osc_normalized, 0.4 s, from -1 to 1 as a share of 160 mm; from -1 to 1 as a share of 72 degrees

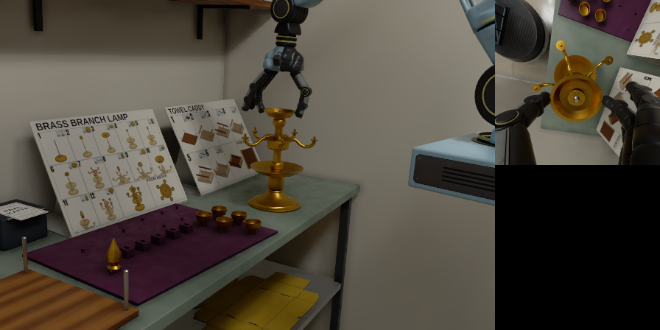R 702 0 296, 2 3 -100, 92 40 3, 91, tips 0 -60 176, 30 94 176, 0 54 178, -30 97 176. Camera -275 1194 476, 66 -72 -23, -73 -68 5

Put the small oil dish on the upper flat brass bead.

[0.001, 0.000, 0.102, 0.000, 0.000, 0.000, -0.28, 0.000, -0.022, 0.003, 0.000, 0.012, -0.006, 0.000, 0.021, 0.000, 0.000, 0.015, -0.007]
